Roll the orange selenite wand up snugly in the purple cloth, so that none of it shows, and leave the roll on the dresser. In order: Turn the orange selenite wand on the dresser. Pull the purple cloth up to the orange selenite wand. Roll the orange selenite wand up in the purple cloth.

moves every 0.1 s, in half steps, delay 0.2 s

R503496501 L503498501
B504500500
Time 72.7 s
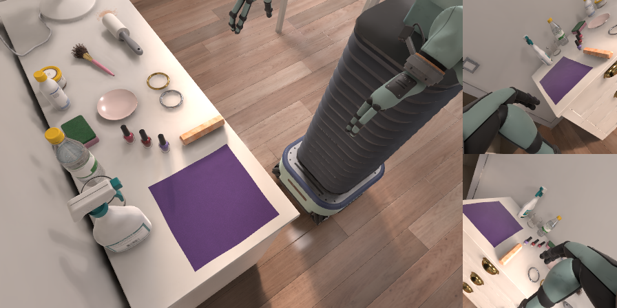C561 R514611402500600500418500442081t513490603i518589604m503590605e542616470 L572619338500600500581500558081t513510603i518411604m503410605e642605306

B514502499
B526503498
R493502492 B538504497
L489502490 B549505497
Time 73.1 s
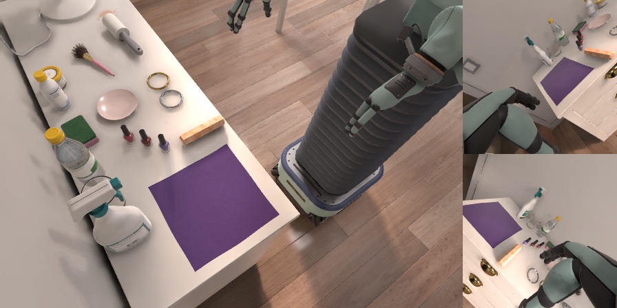C561 R511610400500600500418500442081t513490603i518589604m503590605e538616467 L569618336499600499582501558081t513510603i518411604m503410605e637605302

B556507496
B558507496
B558506496
B554506496
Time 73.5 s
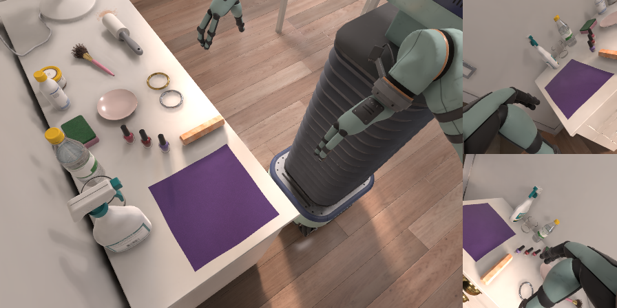C561 R492612384501600500418501443081t513490603i518589604m503590605e521616452 L549619319500600500582500557081t513510603i518411604m503410605e618605286

B547505496
B538504497
B526503498
B513502499
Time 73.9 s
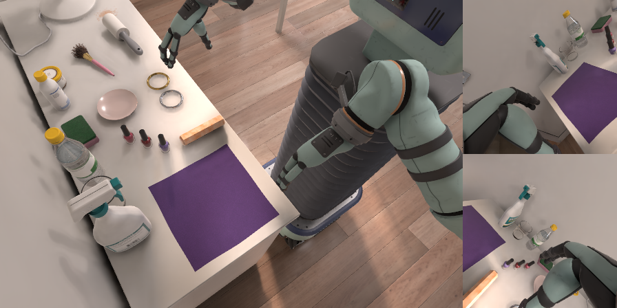C561 R475611372500600501417501444081t513490603i518589604m503590605e505616440 L532619306500600500583500556081t513510603i518411604m503410605e601605272

hold
hold
hold
hold
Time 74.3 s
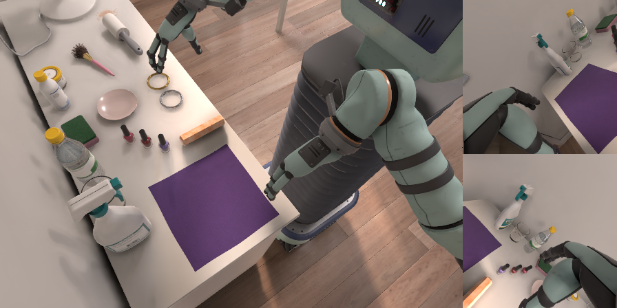C561 R474611371500600500417500444081t513490603i518589604m503590605e503616438 L530619305500600500583500556081t513510603i518411604m503410605e599605270

hold
hold
hold
hold
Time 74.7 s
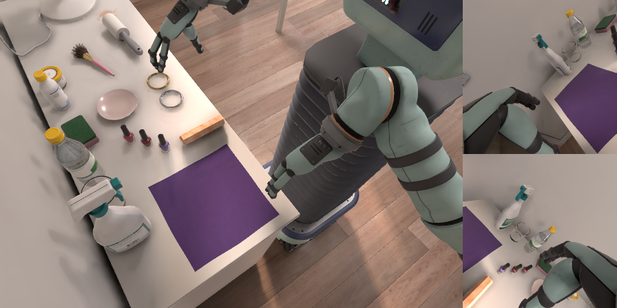C561 R473611370501600500417501444081t513490603i518589604m503590605e503616437 L529619304500600500583500556081t513510603i518411604m503410605e599605270

hold
R503504501e483484522 L504504502e497492488
R502520499e456464552 L500520500e494484471
R499536498e447458562 L497536499e490486464
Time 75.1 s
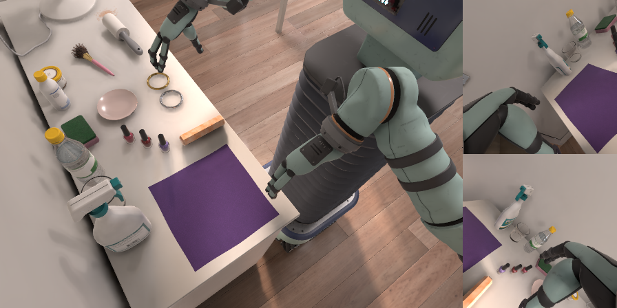C561 R474611370500600500417500444081t513490603i518589604m503590605e503616438 L530619305500600500583500556081t513510603i518411604m503410605e599605270

R498548501e451460558 L499546498502500499500e489494467
R500550500499500498500e459464548 L500550500e489500469
R503544501e467472534 L503544501e486502473
R504534502e471476525 L504536500e484500477
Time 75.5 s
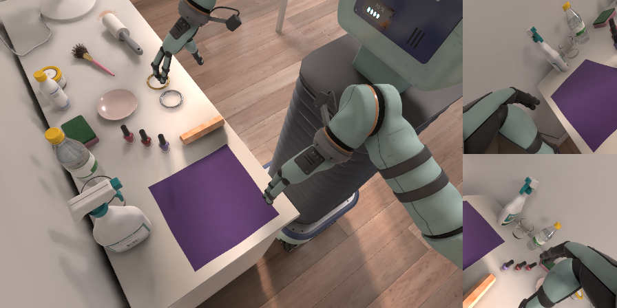C561 R473623370500600501417501444081t513490603i518589604m503590605e492607452 L529630305501600500583499556081t513510603i518411604m503410605e597603262

R504526502e471472518 L505526501e481494476
R504512502e475464513 L503512501e478480478
Re485468507 L503500501498500501500e487476487
L503494501
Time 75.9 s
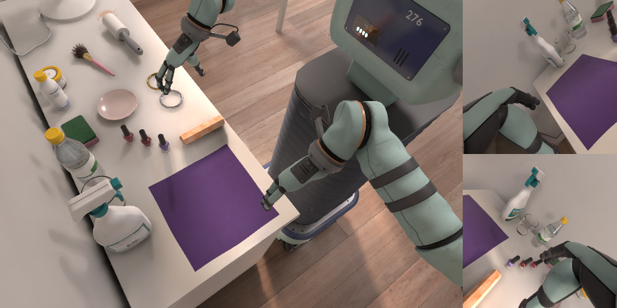C561 R473629370500600501417501444081t513490603i518589604m503590605e485600456 L530637304500600500583499556081t513510603i518411604m503410605e593602257

hold
hold
R502498499
R502502499500494500500t500505501i500495501m500494500 L502502499500502500500t500495501i500505501m500506500
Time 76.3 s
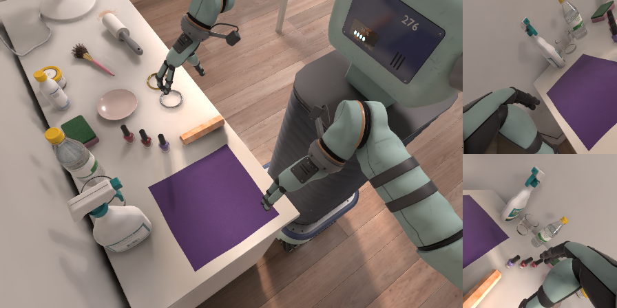C561 R474629371501600500417501444081t513490603i518589604m503590605e485598457 L530636305500600500583500556081t513510603i518411604m503410605e592600256

R505506497500482500500t500510501i500490501m500489500 L503506498500508500500t500489501i500511501m500511500
R510512497500466500500t500512503i500492502m500495500 L508510498500514500500t500489501i500512501m500512500
R511520496500452500500t500502500i500499500 L512514497500518500500t500488500i500511500m500512500
R513526494498442501500t500502500i500499500m500499500 L514520496500522500500t500489500i500511500m500512500
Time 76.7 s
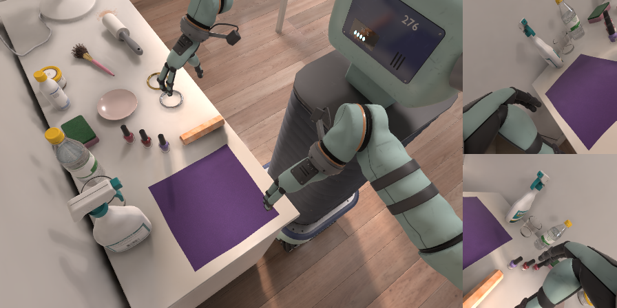C561 R474631370501600501425501433070t513498605i518580606m503581605e486600459 L530638304500600500586500551068t513501605i518421606m503420605e595601256

R515528493498436501500t500516501i500489501m500493500 L516524495500528500500t500499500i500499500m500501500
R513530494498432501500t500498499i500500499m500498500 L517528494501532502500t500488499i500507499m500504499
R513530494500430500500t500501500i500499500m500498500 L518532491501536502500t500498500i500502500m500503500
R513530494500430500500t501516499i500490500m500493500 L520534490500538500500t500496500i500504500m500505500
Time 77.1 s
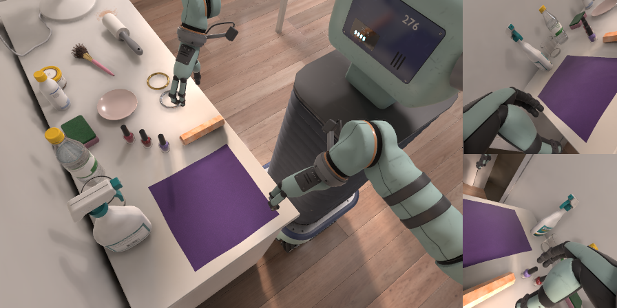C561 R477637368500600500464500407058t513506606i518575606m503578605e490604463 L533644303500600500595500533052t513492605i518428606m504428605e605605255

R512528493498430501500t500498500i500501500m500499500e500528481 L520534490500538500500t500491499i500506500m500503500
R510528494499434503500t500511499i500492500m500495500 L519532493500538500500t502475494i500516497m500507498
R510526497501436502500t500488499i500507499m500504500 L519530493500534500500t500496500i500504500m500503500
R511536496500442500500 L516526492502530499500t499509501i500495500m500499500
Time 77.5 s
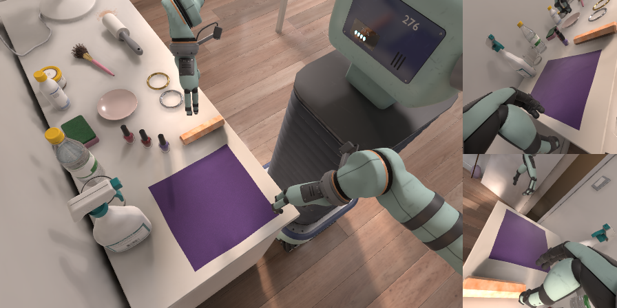C561 R479644367500600500515500401052t513509606i518573606m503575605e490608460 L537652301500600500600500504030t513479603i518438605m504434605e617604253

R515554493500452500500 L513522494502524499500m500497501
R513560494498464501500t500496499 L511518498500520500500
R510556497499474503500 L508512498500516500500t500503500
R506538499501482502500 L506506499501510502500
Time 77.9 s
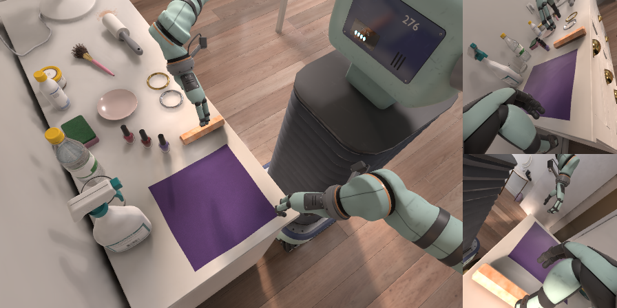C561 R481655366501600499550499413065t513500605i518578606m503578605e490615453 L540657300500600500599500485041t512487604i518434605m504434605e622602253

R504514500
R503500501
hold
hold
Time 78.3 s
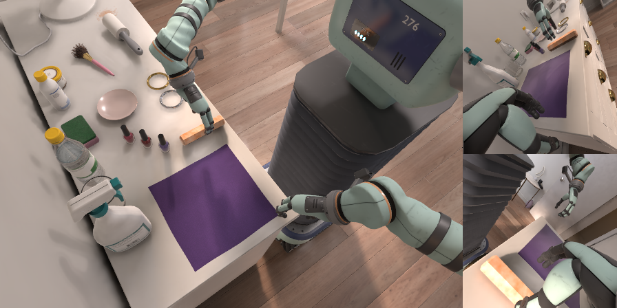C561 R482661365500600500557500418065t513500605i518578606m503579605e491618451 L541658299500600500598500480042t512488604i518434605m504433605e624602253

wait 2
R501496502 L504496502
hold
R503496501
R503496501
hold
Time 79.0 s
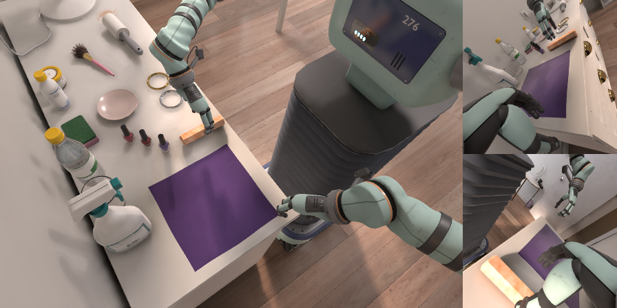C561 R482660365500600500556500417065t513500605i518578606m503579605e491617451 L541658300500600500598500481042t512488604i518434605m504433605e624601253

R501500502t500503500i500498500m500497500
R501514502t500508500i500493500m500492500
R501532502t500512500i500489500m500488500
R502544503t500511500i500489500m500488500
R502548503t500511500i500489500m500488500
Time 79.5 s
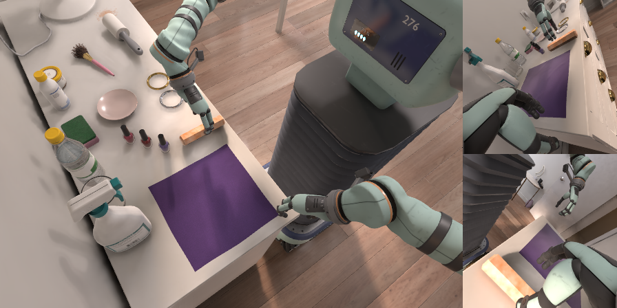C561 R482664365500600500556500417052t513507605i518572606m503571605e492619451 L541658300500600500598500481042t512488604i518434605m504433605e624601253

R501540502t500510500i500488500m500488500
R501530502t500510500i500494500m500494500
R501518502t500499500i500494500m500495500
R501514502t500506499i500496499m500498499e509514495
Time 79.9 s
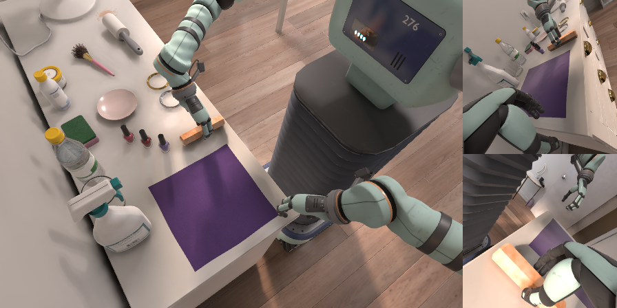C561 R482673366500600500556500417030t513517605i518559606m503559606e494623450 L541658300500600500598500481042t512488604i518434605m504433605e624601253

Rt501509498i500494498m500496498
R500500500t501512498i500494499m500496499
Rt500511498i500494499m500496499
Rt500511498i499493499m500495499
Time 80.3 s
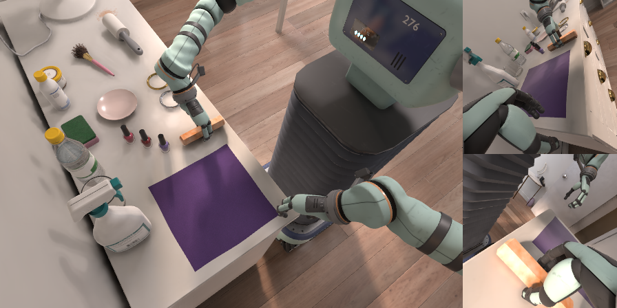C561 R482675366500600500556500417027t513518604i518557605m503558605e496625449 L541658300500600501598500481042t512488604i518434605m504433605e624601253

Rt500512498i499492498
R503494501t501513497i499491497m500494498
R503484501
R501472502t501515496i500490497m500494498
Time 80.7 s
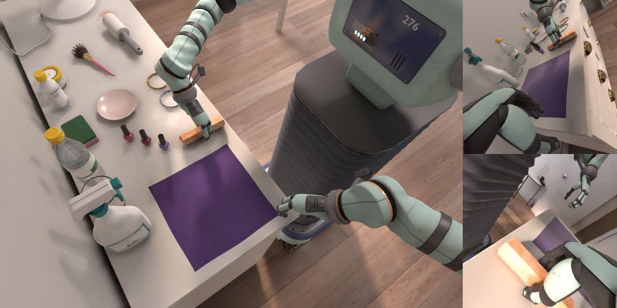C561 R482675366500600500556500417024t513520604i517556605m503556605e496625449 L541658300500600500598500481042t512488604i518434605m504433605e624601253

R501458502
R503452501t501516496i500489497m501493498
R503468501t501517496i500488497
Rt501516496i500489497m500493498
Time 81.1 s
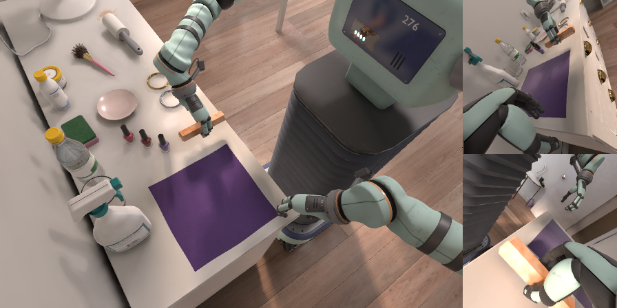C561 R482668366500600500556500417019t513523604i518554605m503554605e493622451 L541658300500600500598500481042t512488604i518434605m504433605e624601253

R501494502
hold
R502494499500502500500
R505490485500510500500
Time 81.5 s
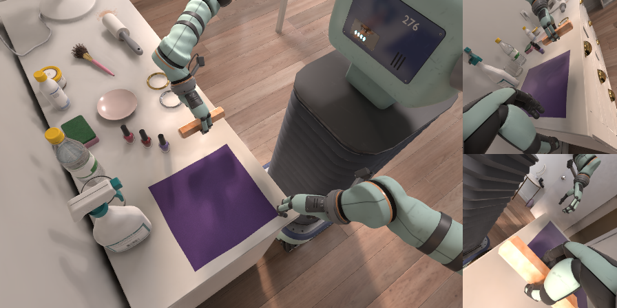C561 R482667366500600500556500417018t513523604i518553605m503554605e493621451 L541658300500600500598500481042t512488604i518434605m504433605e624601253

R508488467500522500500t502514496i499490497m501495498
R510486447500536500500t502513496i499491497
R514486433500546500500
R514488431498558501500t501512497i499492498e506526464
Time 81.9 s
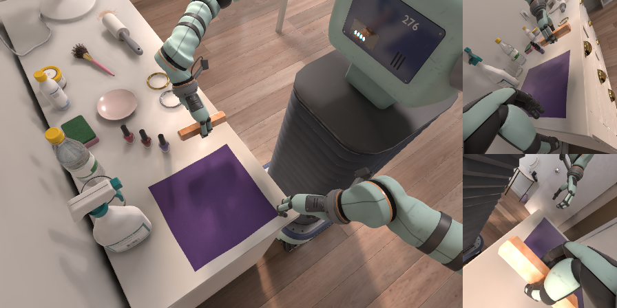C561 R483665359500600500542500409018t513523604i518553605m504554605e492622448 L541658300500600500598500481042t512488604i518434605m504433605e624601253

R515492432498566501500t501514496i499491498e513534460
R515494432498570501500t501515496i499490497e516538449
R514496431498570501500e522542435
R514498431498570501500t501513496i500491497
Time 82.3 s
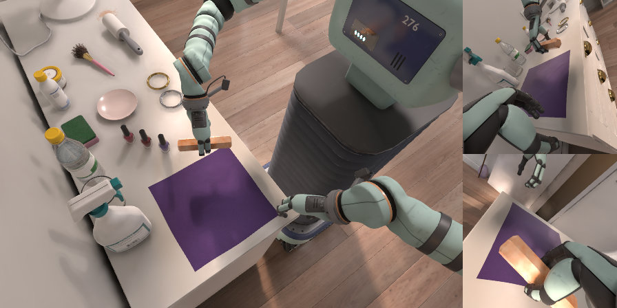C561 R486665344500600500496500400018t513523604i518554605m504554605e494629439 L541658300500600500598500481042t512488604i518434605m504433605e624601253

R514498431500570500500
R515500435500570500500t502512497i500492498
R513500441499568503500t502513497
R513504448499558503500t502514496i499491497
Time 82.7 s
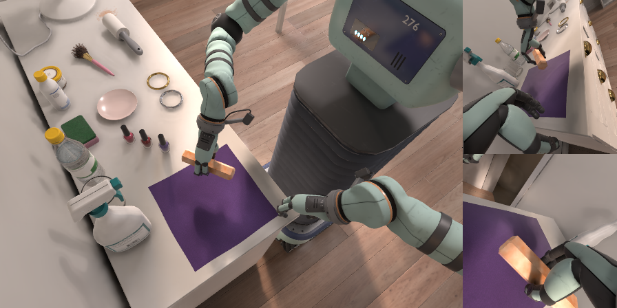C561 R489665329501600500447501415018t513523604i518553605m504554605e501637421 L541658299500600500598500481042t512488604i518434605m504433605e624601253

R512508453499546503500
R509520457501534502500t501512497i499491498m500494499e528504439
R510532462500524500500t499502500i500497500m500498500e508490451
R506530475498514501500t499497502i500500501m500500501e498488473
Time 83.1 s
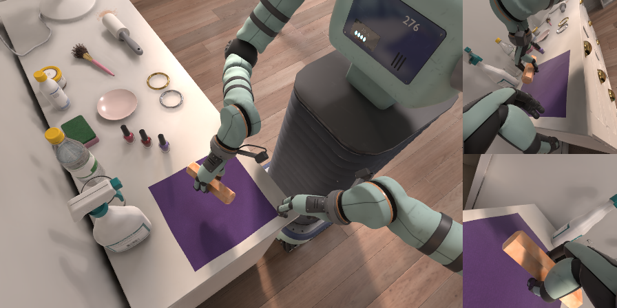C561 R491669317500600500420501439002t515533601i517547603m504549603e510641405 L541658299500600501598500481042t512488604i518434605m504433605e624601253

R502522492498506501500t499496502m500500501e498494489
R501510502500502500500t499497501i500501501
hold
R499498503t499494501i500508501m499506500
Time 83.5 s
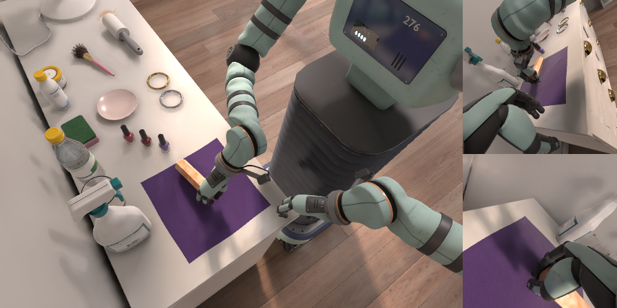C561 R491674314500600500416500445005t513530603i517547604m504548605e510640401 L541658299500600501598500481042t512488604i518434605m504433605e624601253

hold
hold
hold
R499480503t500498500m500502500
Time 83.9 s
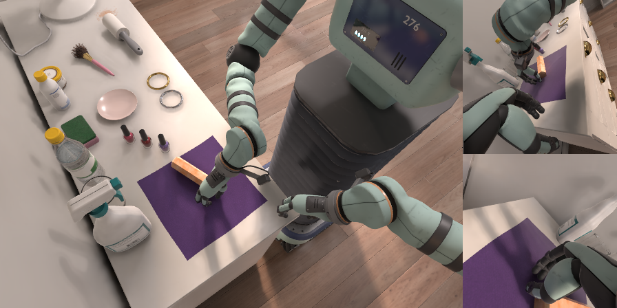C561 R491674314500600500416500445017t512525604i517554605m503554605e510640401 L541658299500600501598500481042t512488604i518434605m504433605e624601253

R500460504t500493500i500506500m500507500e488490496
R498452508500496500500t500488500i500512500m500512500e479486501
R489454516500492500500t500484500i500516500m500516500
R471462534500478500500t500482500i500517500m500517500
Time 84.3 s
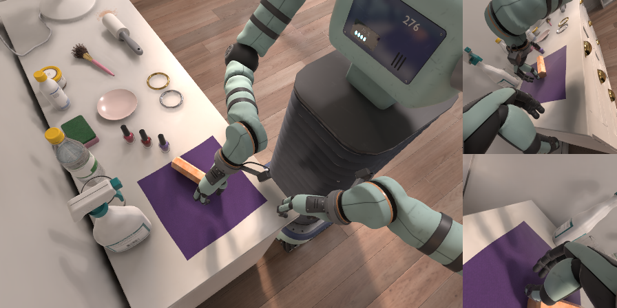C561 R491668314500600500417500444029t512519604i517560605m503561605e508638401 L541658299500600501598500481042t512488604i518434605m504433605e624601253

R456472552500464500500t500486500i500513500m500513500
R452480557500458500500
R455484553500460500500
R463488543499470498500
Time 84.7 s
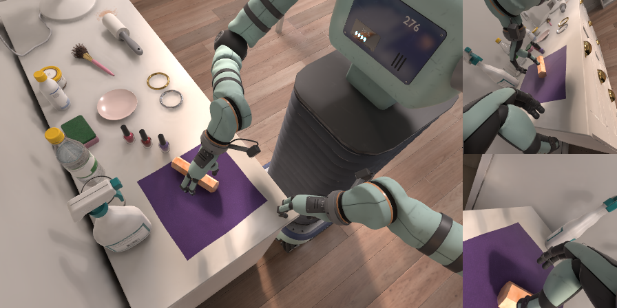C561 R483662323500600500432500426064t512501604i517578605m503578605e499634413 L541658299500600501598500481042t512488604i518434605m504433605e624602253

R473492533499482498500
R485494518500492500500
R497496507
hold
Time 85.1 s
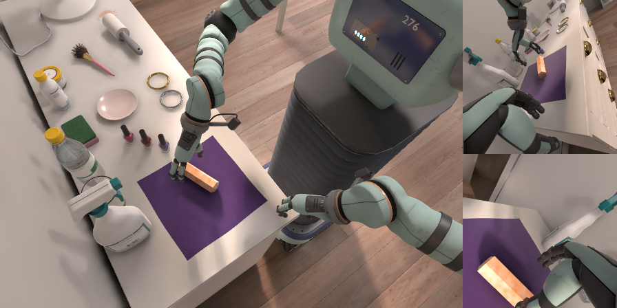C561 R476660330500600500445500417066t512500604i517579605m503579605e494630422 L541658300500600501598500481042t512488604i518434605m504433605e624601253

hold
R504516500t500507500i500495500m500494500
R508534498t500513500i500489500m500488500
R508544498t500513500i500488500m500488500
R504546500t500512500i500489500m500488500
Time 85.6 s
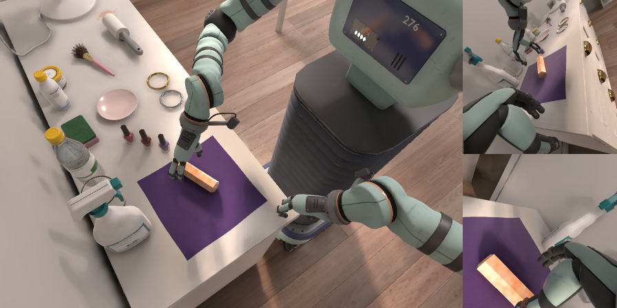C561 R477662330500600500445500417064t512501604i517578605m503577605e495631422 L541658299500600501598500481042t512488604i518434605m504433605e624601253

R503540501t500511500i500488500m500488500
R503532501t500510500i500489500m500489500
R501520502t500497500i500494500m500495500
R502514503t501503499i500498499m501499499
